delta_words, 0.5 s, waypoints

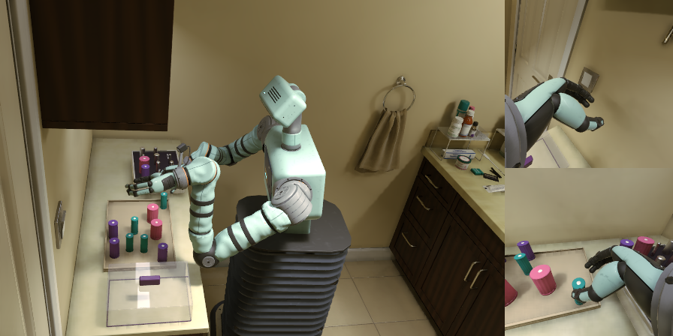R -178 1074 1479, -24 73 -64, -94 0 35, 45, tips 13 10 105, 18 68 105, 3 68 106. L -220 801 1105, -92 33 21, 26 11 96, 31, tips 13 -17 104, 18 -61 105, 4 -61 105. Base. Camera 2013, 8 53 84, 99 -14 0

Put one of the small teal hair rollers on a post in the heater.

R left 4 down 27 near 10 tipaway 0 close 40t500514500i500484500m500484500 L right 0 close 1t500500500i500500500m500500500 B500500500
